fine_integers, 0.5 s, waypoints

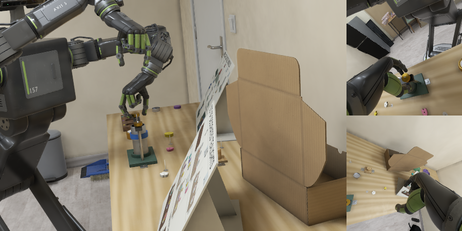R 583 -58 351, -1 -11 -99, 97 22 -3, 39, tips 15 10 125, 15 83 125, 6 44 74, -10 41 66, -22 39 59. L 408 121 143, 1 -2 -100, 57 82 -1, 37, tips 15 -21 124, 24 -74 126, 7 -72 125, -10 -41 59, -22 -41 54. Base. Camera 1442 -1027 525, -59 77 -25, 81 58 -10
58321,-5769,35075,19193,24060,-1348,3884,1495,973,12474,1491,8328,12538,624,4385,7405,-976,4058,6595,-2165,3945,5943,40833,12110,14268,9301,29833,-202,3742,1538,-2093,12439,2403,-7426,12561,660,-7245,12522,-1038,-4150,5889,-2225,-4068,5381,0,0,0

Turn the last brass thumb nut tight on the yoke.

58344,-5821,35084,19196,24057,-1300,3904,1478,964,12478,1504,8376,12538,625,4386,7416,-977,4054,6572,-2125,3941,5879,40855,12035,14505,-4730,30848,-380,3617,1478,-2145,12440,2361,-7285,12514,661,-7209,12523,-1032,-4096,6424,-2210,-4018,5772,-30,-2,3
